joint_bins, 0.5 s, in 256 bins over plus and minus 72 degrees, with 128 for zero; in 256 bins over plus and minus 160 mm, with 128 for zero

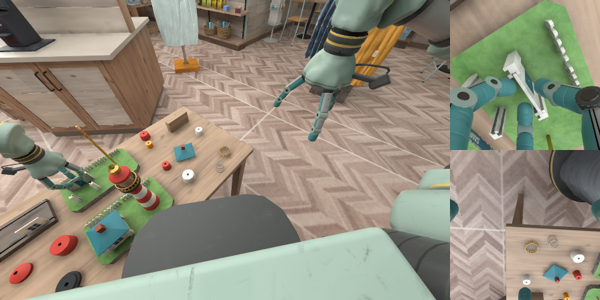R joints 114 57 -83 118 -117 136 91, 383 -280 1082, 0 0 -100, -23 97 0, 142, tips 0 -82 147, 71 41 147, -71 41 147. L joints 99 71 -117 88 -112 84 32, 456 514 820, 2 2 -100, 76 65 3, 24, tips 0 20 147, 17 -10 146, -17 -10 147. Torso joints 310. Base. Camera 100 -12 1338, 61 -10 -79, -17 -99 0

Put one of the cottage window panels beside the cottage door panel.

128 128 128 128 128 128 128 255 128 128 128 128 128 128 128 128 128 140 154 128 139 115 145 107 42 128 128 128 128 128 128 128 128 128 128 128 128 128
